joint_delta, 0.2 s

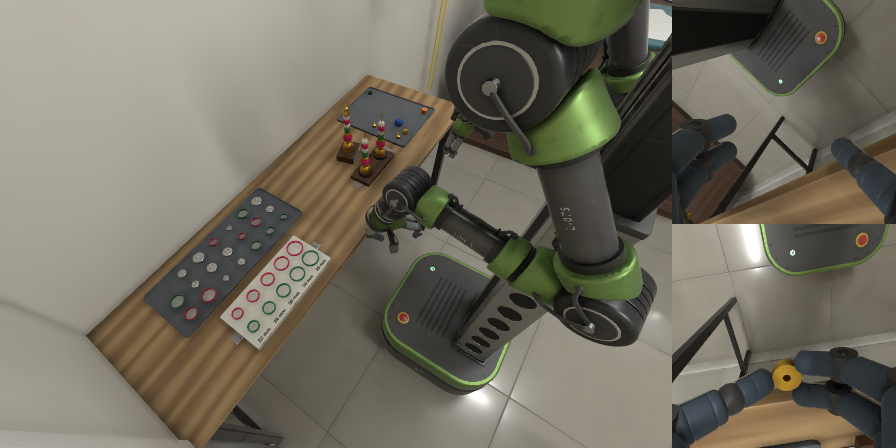R joints -27 -38 132 -36 -106 -62, 226 -218 865, 12 4 -99, 7 100 5, 12, tips 0 -15 130, 12 15 131, -12 12 129. L joints -7 -45 140 -8 -73 -131, 212 168 899, -13 -35 -93, 78 55 -32, 71, tips 0 45 145, 12 -43 146, -12 -43 147. Torso joints 683. Base. Camera 29 603 1629, 38 -42 -82, -82 -57 -8

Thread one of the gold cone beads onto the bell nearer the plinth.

R602516548454568343496t500502499i500497498m500500500 L480561506503468477501t500500500i500500500m500500500 B500500500
